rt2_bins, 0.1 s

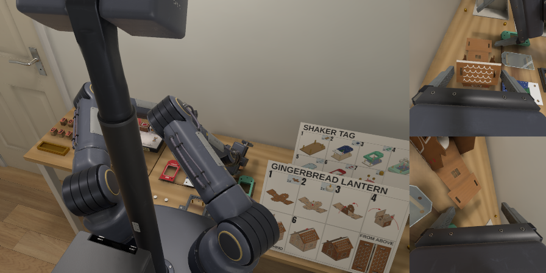R 545 -113 65, 69 -24 -68, 64 -23 73, 110. L 568 47 65, 5 -77 -64, -100 -7 0, 110. Base. Camera -309 -215 974, 70 22 -68, 30 -95 0

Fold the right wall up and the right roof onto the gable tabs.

0 127 127 127 128 128 128 0 128 128 128 128 128 128 0 128 128 128
